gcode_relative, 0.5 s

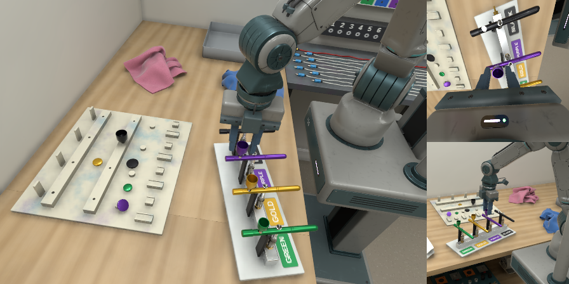R 395 238 939, 0 -1 -100, -100 -4 0, 33. Base. Camera 441 654 1341, 3 -72 -70, -99 -13 9

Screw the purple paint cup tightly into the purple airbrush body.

G91 G1 X0.2 Y-0.3 Z-0.5 A0.3 B0.5 C49.8 S33.1
